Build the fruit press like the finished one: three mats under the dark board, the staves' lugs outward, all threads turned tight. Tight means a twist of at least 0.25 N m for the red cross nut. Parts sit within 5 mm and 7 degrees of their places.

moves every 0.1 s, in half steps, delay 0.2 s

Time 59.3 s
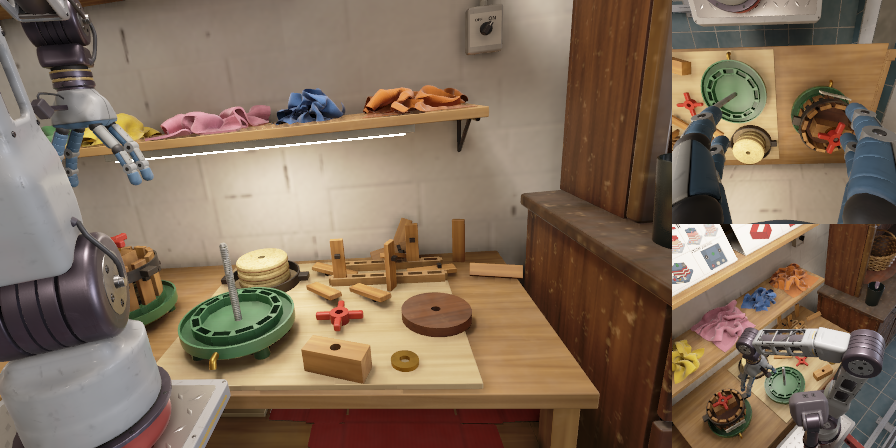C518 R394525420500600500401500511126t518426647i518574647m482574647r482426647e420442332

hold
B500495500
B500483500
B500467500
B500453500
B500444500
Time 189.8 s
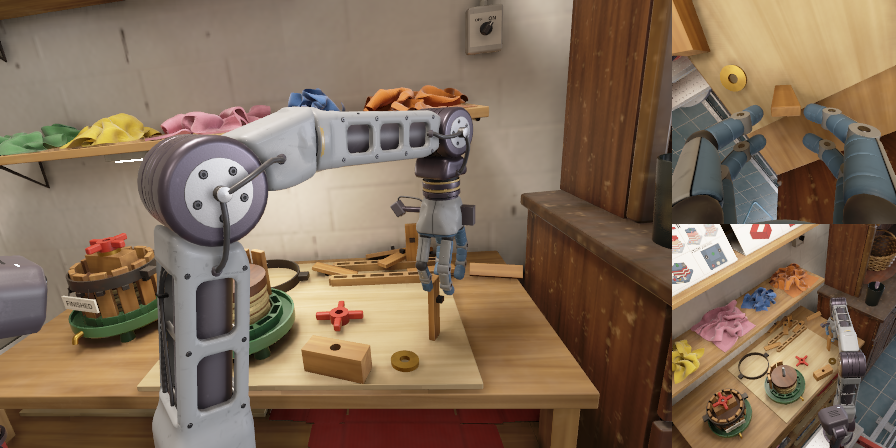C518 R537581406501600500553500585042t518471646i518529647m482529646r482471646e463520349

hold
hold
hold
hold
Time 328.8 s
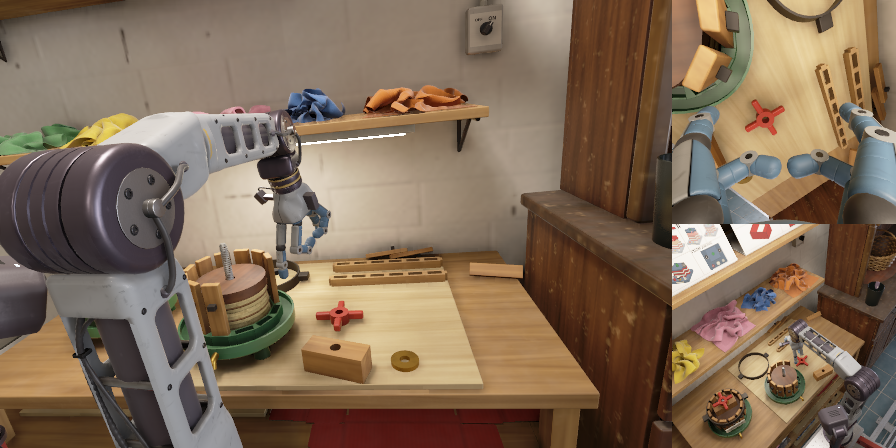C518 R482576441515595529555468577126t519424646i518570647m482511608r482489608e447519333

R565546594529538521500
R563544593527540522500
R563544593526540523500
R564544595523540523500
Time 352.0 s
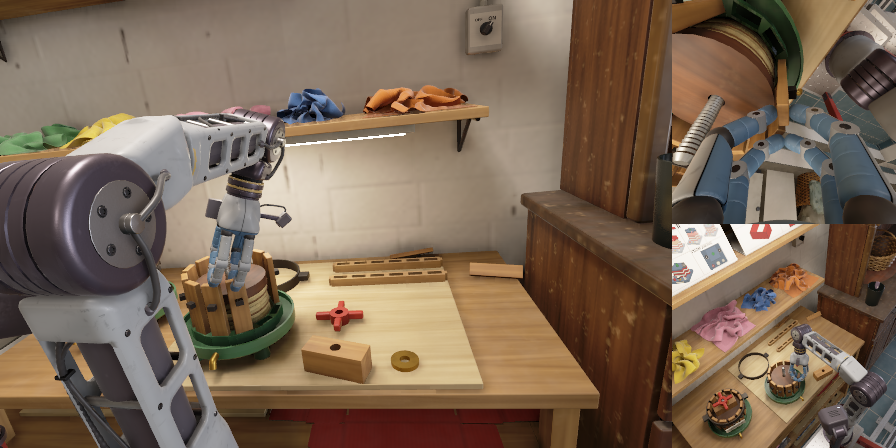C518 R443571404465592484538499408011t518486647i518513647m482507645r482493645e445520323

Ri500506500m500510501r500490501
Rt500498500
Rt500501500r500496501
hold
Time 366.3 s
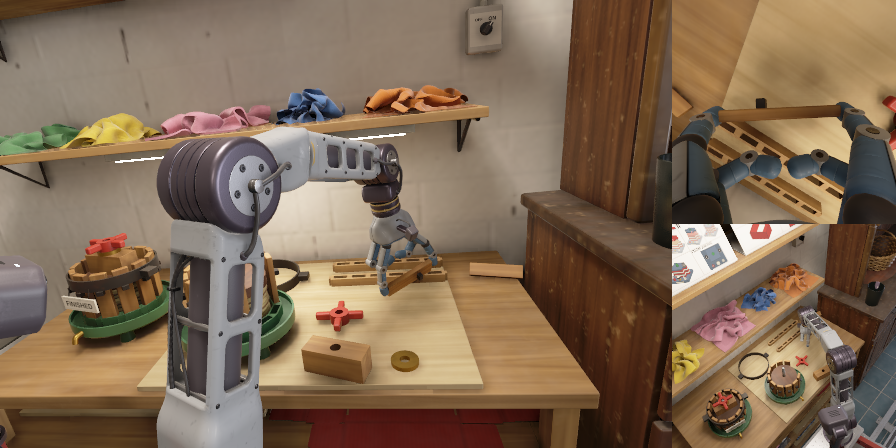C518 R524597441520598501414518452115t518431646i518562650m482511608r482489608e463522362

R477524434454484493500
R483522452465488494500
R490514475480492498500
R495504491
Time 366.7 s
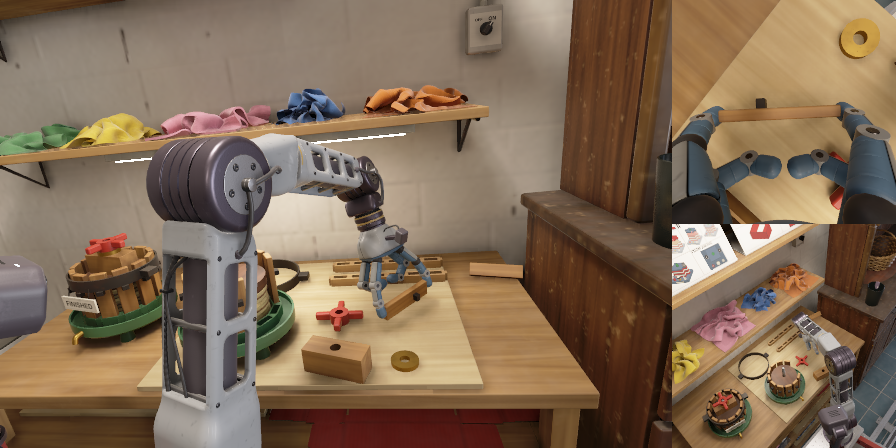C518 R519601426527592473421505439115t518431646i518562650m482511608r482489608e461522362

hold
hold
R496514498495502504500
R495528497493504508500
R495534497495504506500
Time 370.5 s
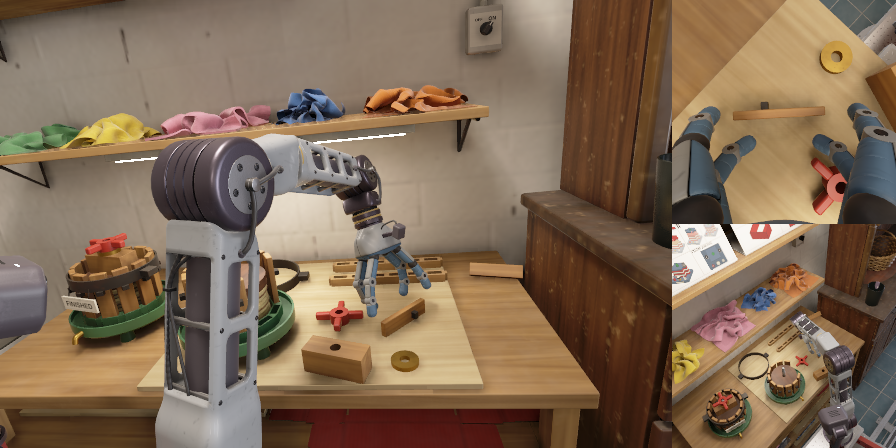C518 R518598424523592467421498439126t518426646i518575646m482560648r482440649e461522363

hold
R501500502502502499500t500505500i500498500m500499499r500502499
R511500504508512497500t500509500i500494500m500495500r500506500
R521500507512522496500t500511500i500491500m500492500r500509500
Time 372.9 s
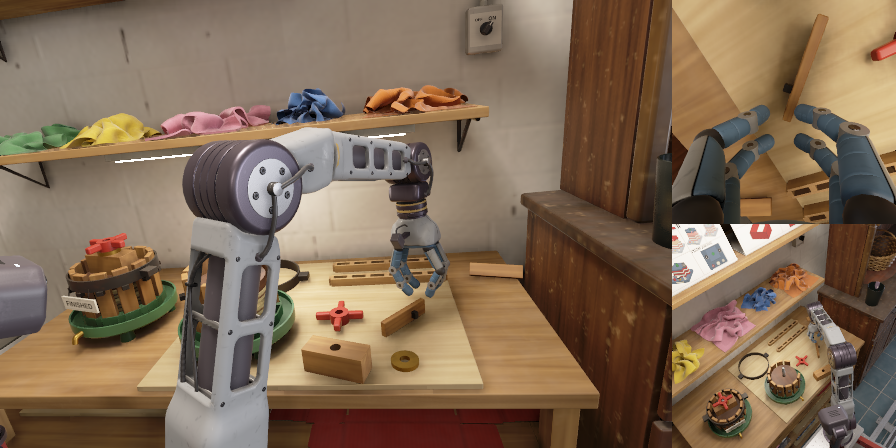C518 R533597431505600492419509558019t518479645i518514644m482514645r482485645e470524364

R513514507511534504500
R512518506508530504500
R507514502505520504500i500501500
hold
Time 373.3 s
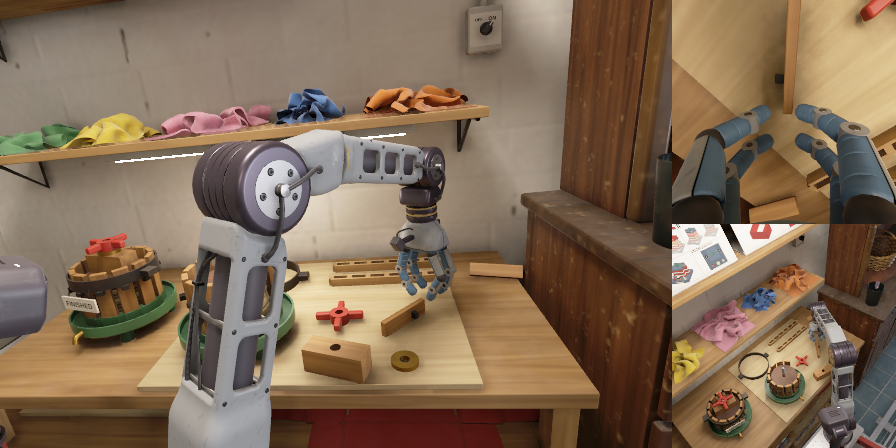C518 R536600432501600499435502576025t518479646i518520647m482521646r482480647e472524365

hold
hold
R497512505500498497500
R493524508
R494530505500498497500
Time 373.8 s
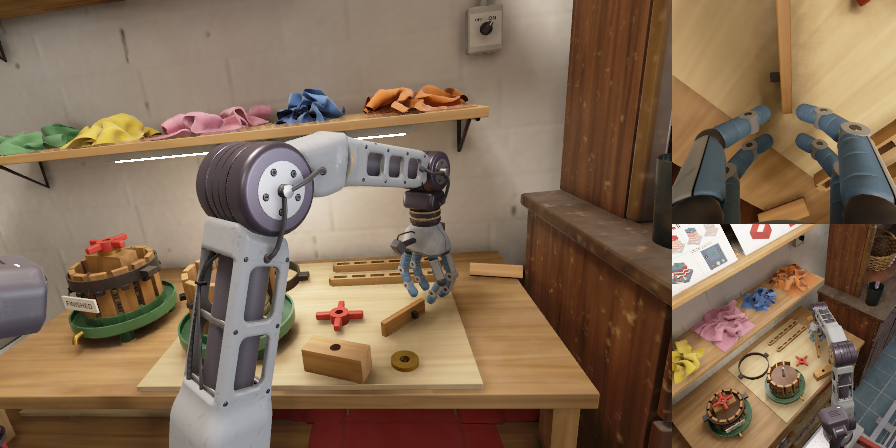C518 R536601432500600500438500578026t518479646i518521647m482521646r482479647e473524365

R498528501
R500518500
hold
hold
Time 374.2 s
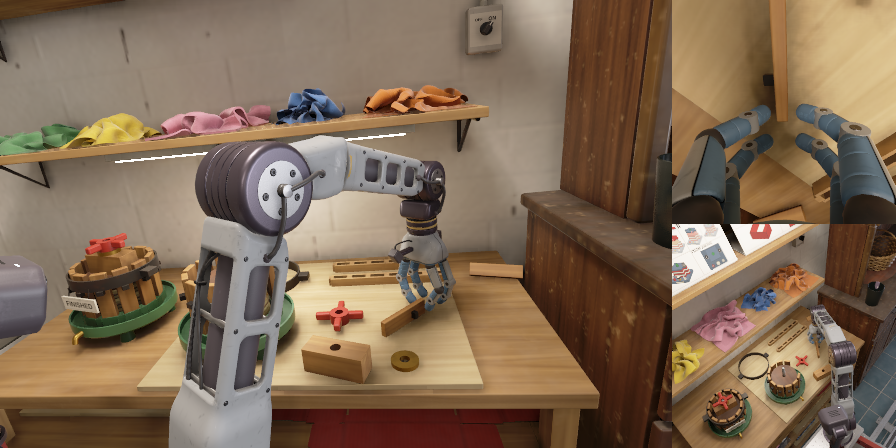C518 R535607433502600500437501578026t518479646i518521647m482521646r482479647e473525365

hold
Rt500503500i500497500m500497500r500504500
Rt500504500i500495500m500495500r500505500
Rt500504500r500506500
Rt500504500i500495500m500495500r500506500
Rt500504500i500495500m500495500r500506500
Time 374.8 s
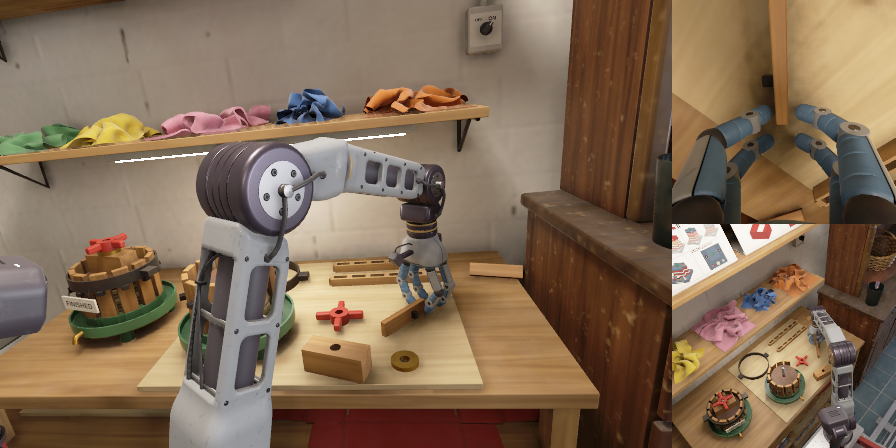C518 R535607433502600500437501578020t518482646i518518647m482518646r482483647e473525365

Rt500504500i500495500m500495500r500506500
Rt500504500i500495500m500495500r500506500
Rt500504500i500495500m500495500r500506500
Rt500499500i500500499m500495500r500506500
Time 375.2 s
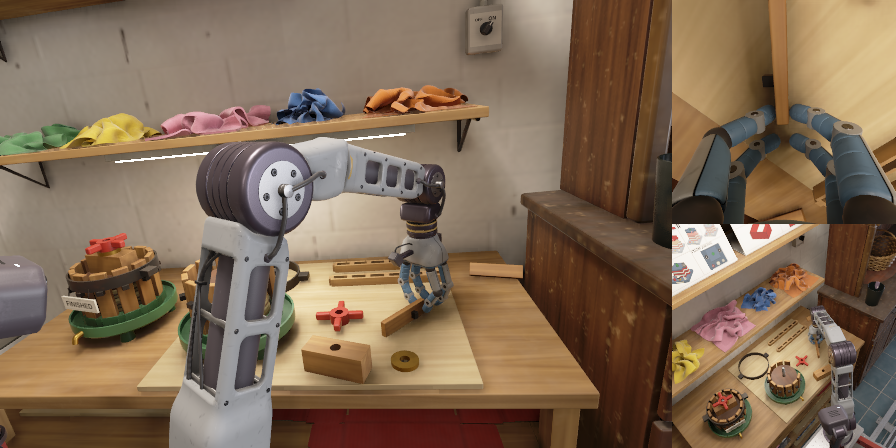C518 R535607433502600500437501578011t518486646i518513647m482512647r482489647e473525365

Rt500499500i500500499m500495500
Rt500501499i500497499m500497500r500502499
Rt500505499i500493498m500496498r500505497
hold
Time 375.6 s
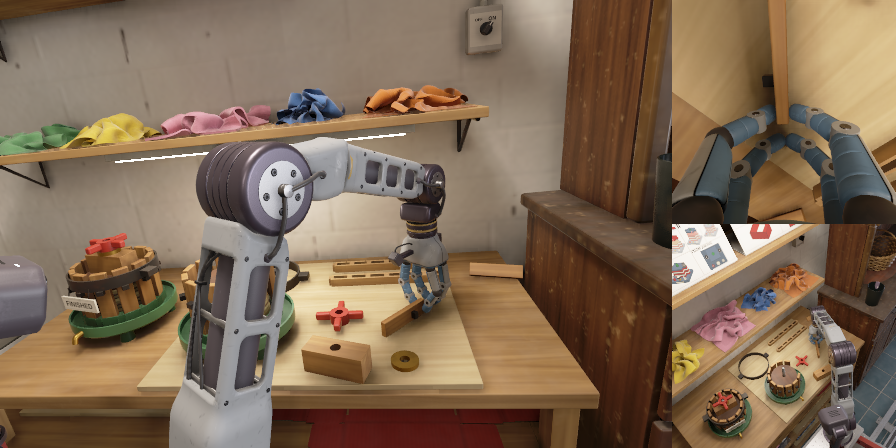C518 R535607433502600500437501578011t518486647i518513647m482508647r482494648e473525365

hold
R499488498
R494468495502502499500
R487450490503502495500
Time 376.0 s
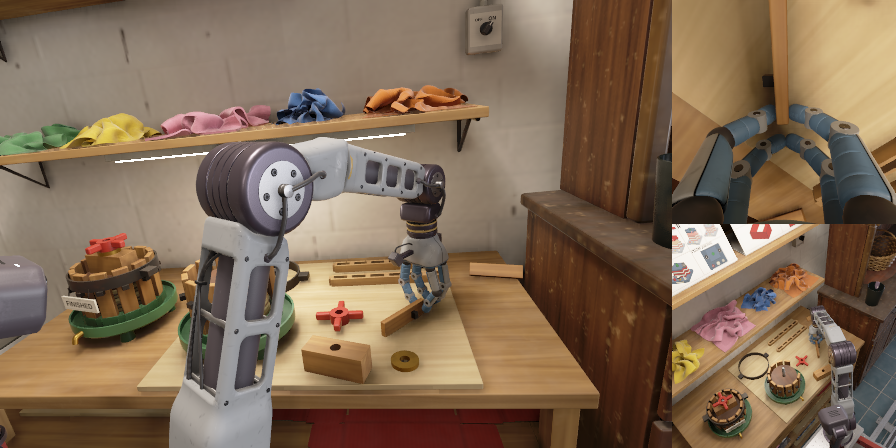C518 R535606433502600500437501578009t518487647i518512647m482508646r482495646e472525365

R479440483503500495500
R472436477503500495500
R464438470505500496500
R456444466505500496500
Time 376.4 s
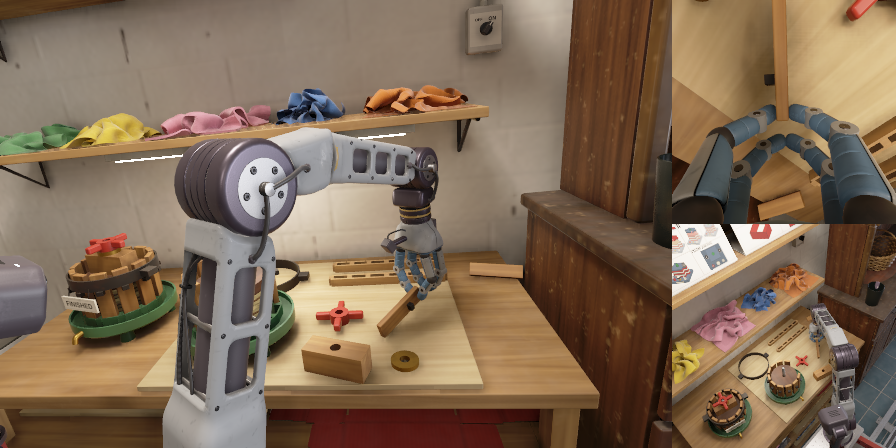C518 R531595430505600502437502578009t518487647i518512647m482508646r482495646e466522359

R455452464505500496500
R449462461505502494500
R446472456507502492500
R447480458510500490500
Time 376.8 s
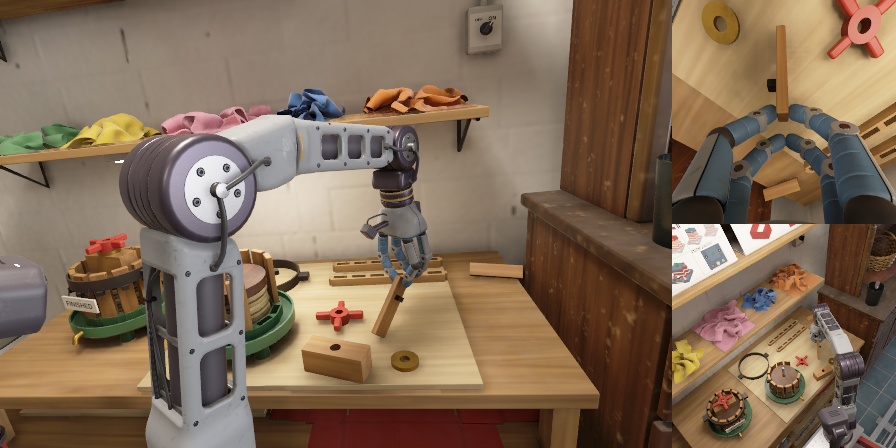C518 R522585423509599506438501578009t518487647i518511647m482508646r482495646e456519348

R456490463510500487500
R465496471512500486500
R473498478513500485500
R475500481513500485500
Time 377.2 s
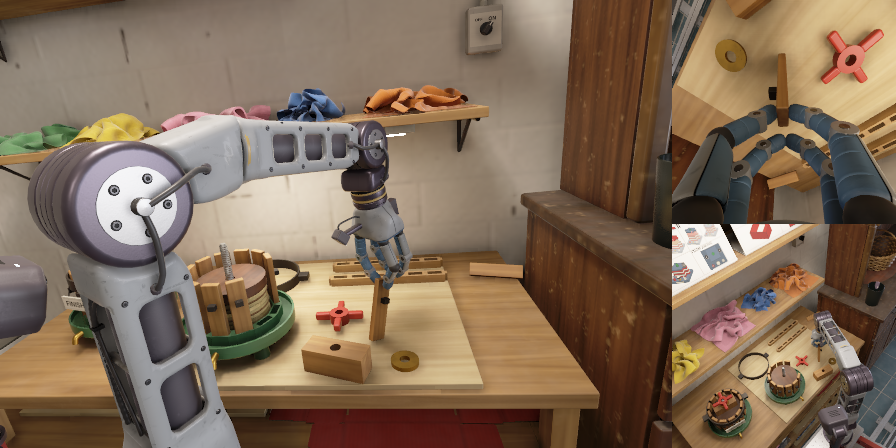C518 R513582416518597514438501579008t518487647i518511647m482508646r482495646e444519333

R475500481512500486500
R481494485510500487500
R487484490507500492500
R494480495502500496500
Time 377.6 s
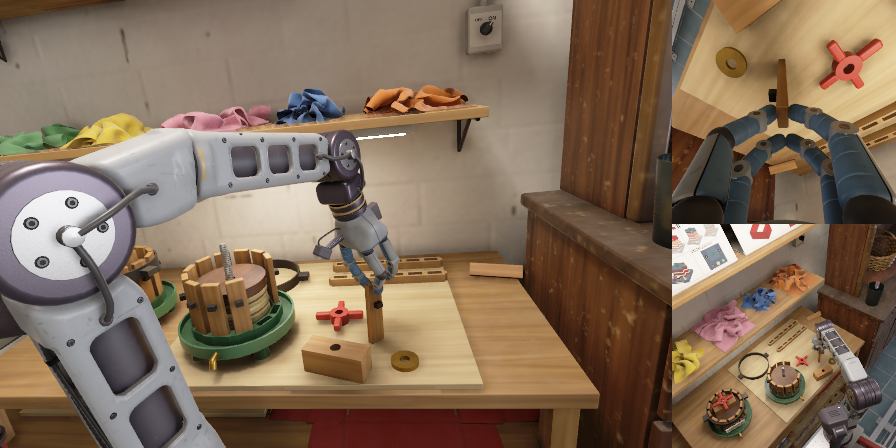C518 R509582412528594522438500579009t518487647i518511647m482508646r482495646e437521322

hold
hold
hold
Rt500506498i500493498m500495498r500506498
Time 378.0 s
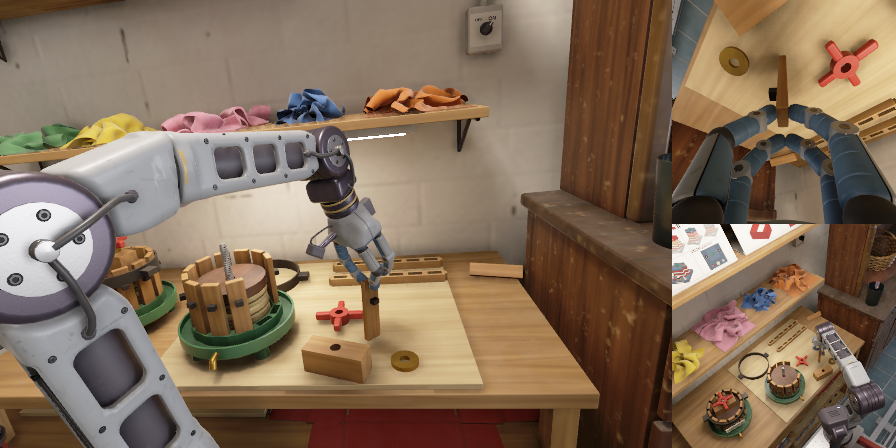C518 R508579411530593523438501579009t518487647i518511647m482508646r482495646e436521320

R500496500502500499500t500511495i500486494m500488494r500513494
R494478499503498498500t500516492i500478489m500480489r500520488
R482458496503496498500t500517492i500476488m500478488r500522487
R451450493502492499500i500476488
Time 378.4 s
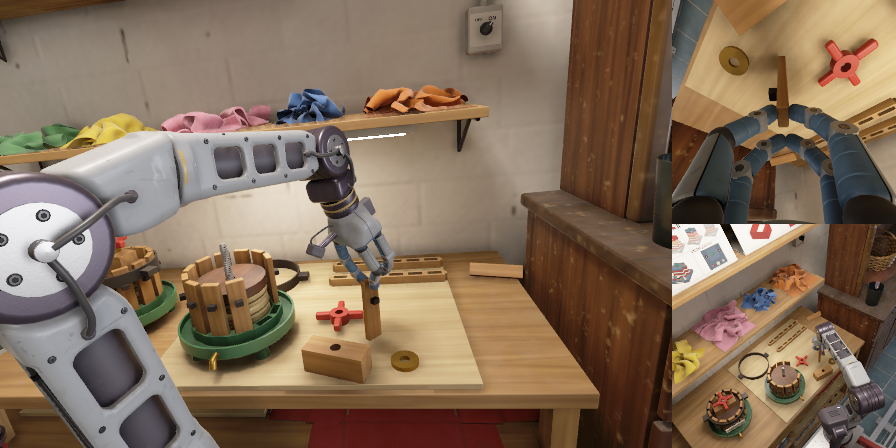C518 R508578411530592524438500578007t518488647i518511647m482507646r482496646e435521320

R423454492500486500500
R403464489500480500500
R397472489498478501500
R395476488498478501500
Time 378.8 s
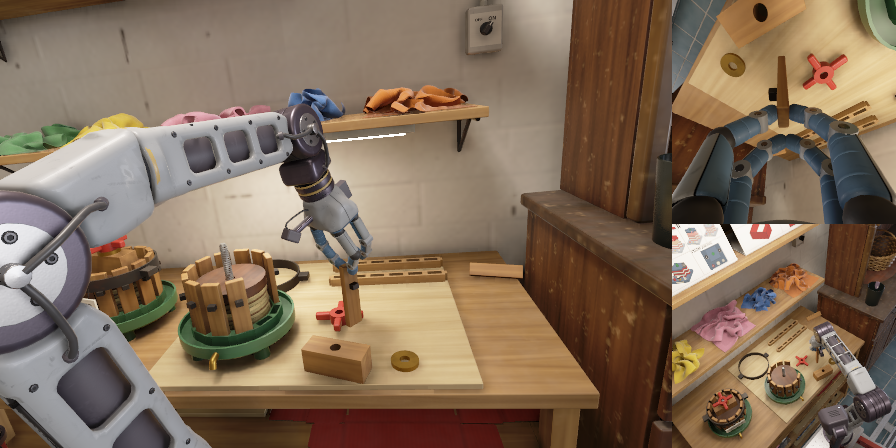C518 R494569410529592527431500572006t518489646i518511646m482507646r482497646e434524310

R394480491500478500500
R394486501500482500500
R399494513500486500500
R417504524500490503500
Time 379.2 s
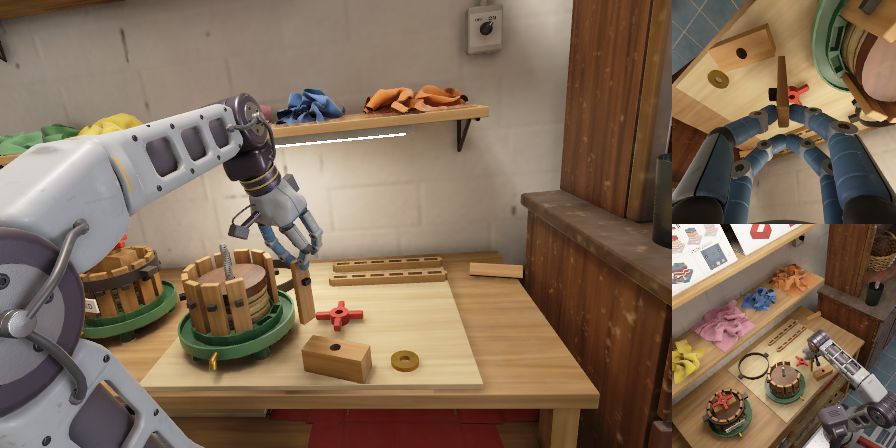C518 R473564408525592531421501562006t518489646i518511646m482507646r482497646e442527299

R441510526
R469510519
hold
R501500502500500500500
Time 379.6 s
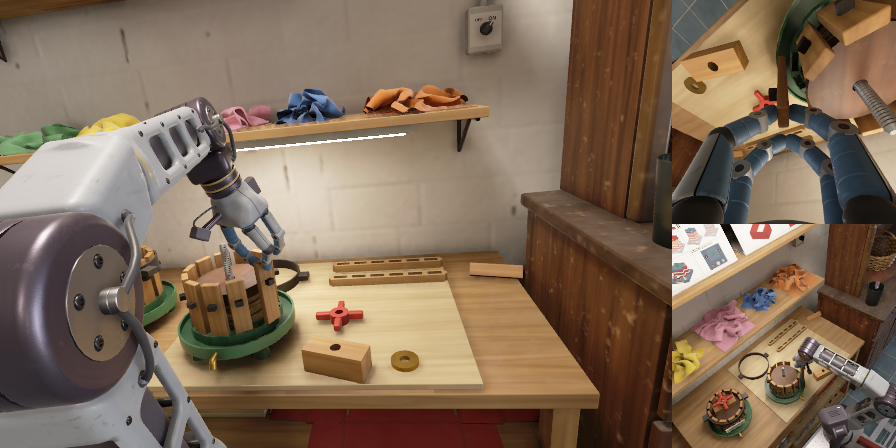C518 R460566413523592532419500559006t518489646i518511646m482507646r482497646e451526301

hold
R500500500
R498500501
R492502506501502502500
R486502511502504503500
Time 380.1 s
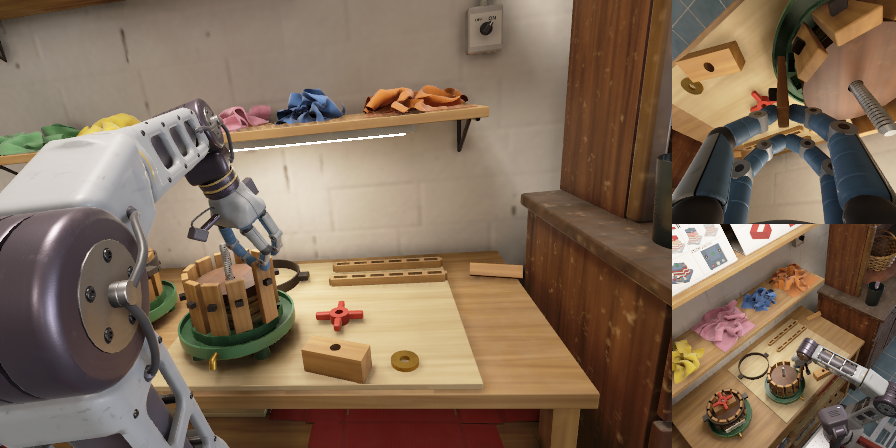C518 R460566413524592532419500559006t518489646i518511646m482507646r482497646e451526301

R483504511
R489504509
R494506505
R497506502
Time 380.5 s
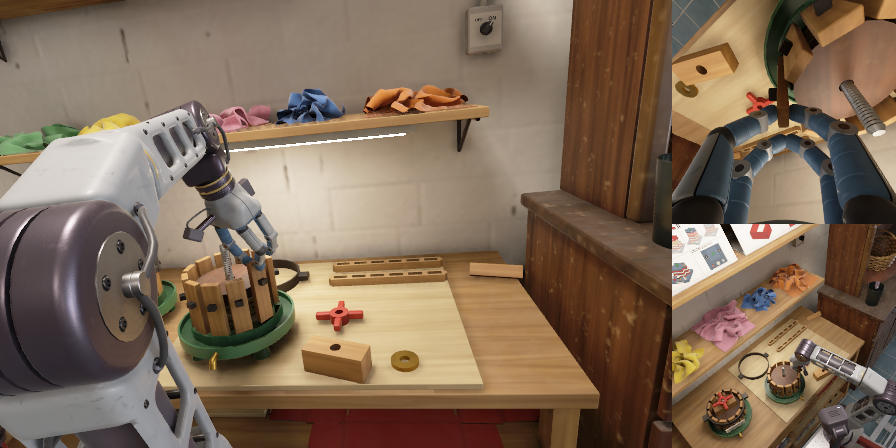C518 R458566415523592532420499560006t518489646i518511646m482507646r482497646e453525303

R500506500
R500506500
R500510500
R500514500
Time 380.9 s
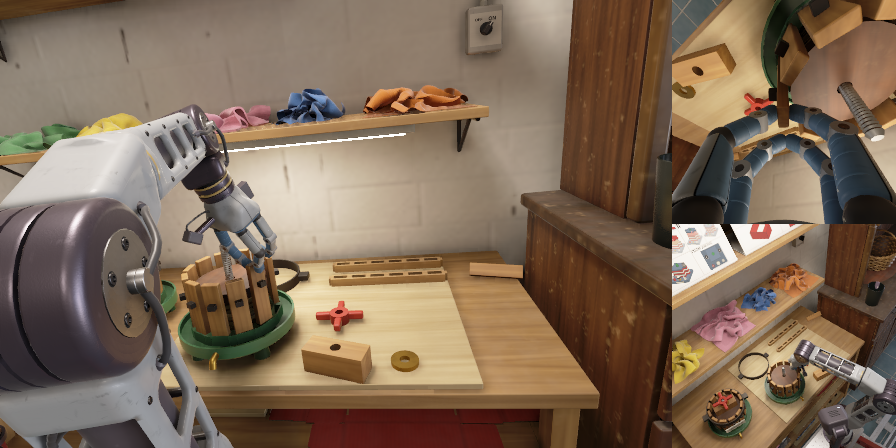C518 R457568415523592532420499560006t518489646i518511646m482507646r482497646e453525303

R502516499
R500516500
R500512500
R500508500
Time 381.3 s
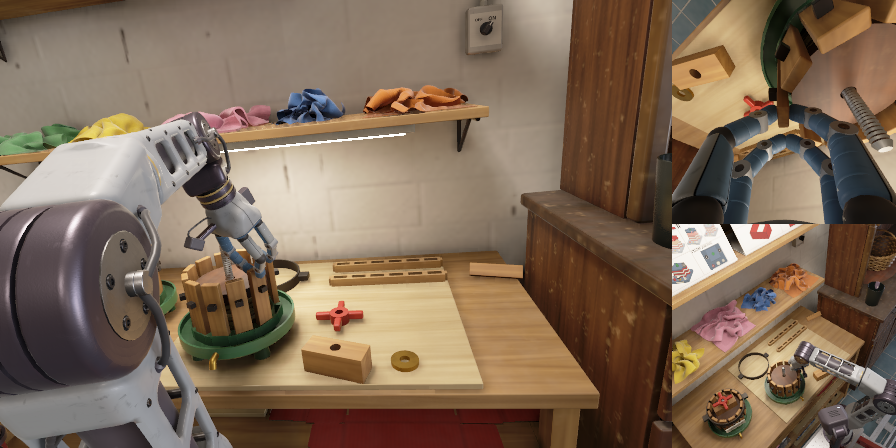C518 R457571415523592532420499560006t518489646i518511646m482507646r482497646e453525302

hold
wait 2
Rt500508497i500487495m500489495r500511495
Rt501500500i500499500m500499500r500501500
Rt500499500i500501500m500501500r500499500
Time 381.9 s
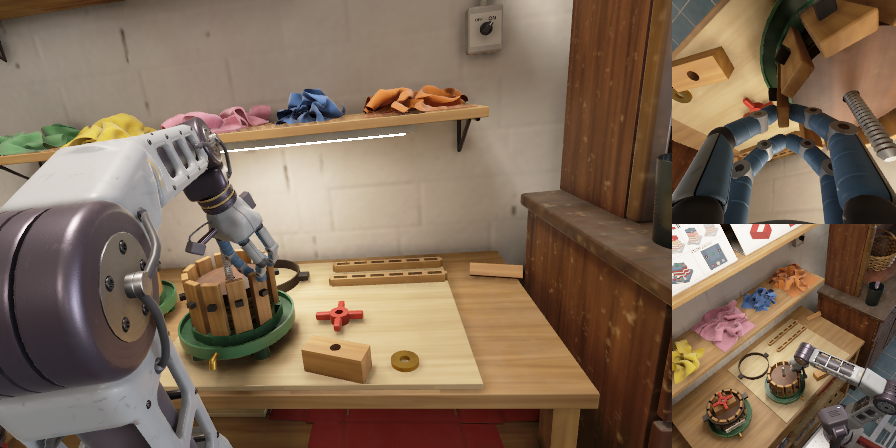C518 R457572415523592532420499560007t518488647i518511647m482507646r482496646e453525302

hold
Rt499500499i500501499m500500499r500500499
Rt500499499m500501499r500499499
Rt500495500i500504500m500505500r500496500
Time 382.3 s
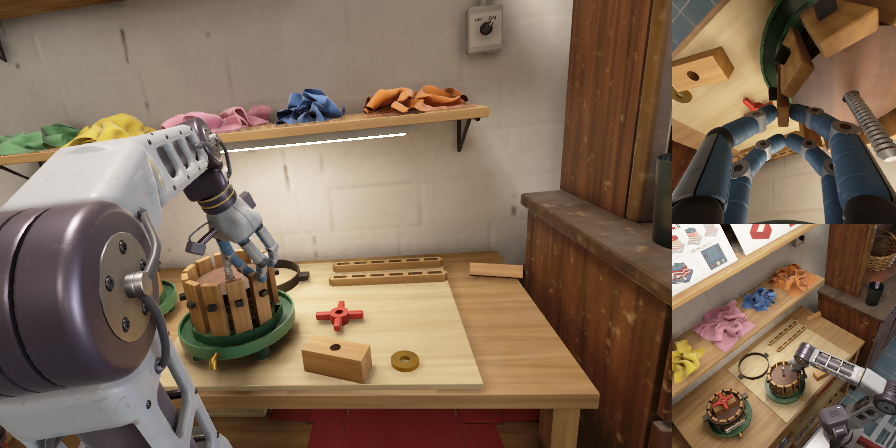C518 R457572415523592532420499560011t518486647i518513647m482509646r482494646e453525302

Rt500492500i500507500m500509501r500489501
Rt500494500i500506500r500488501
Rt500498500i500503500m500506501
Rt500501500m500503500r500495500
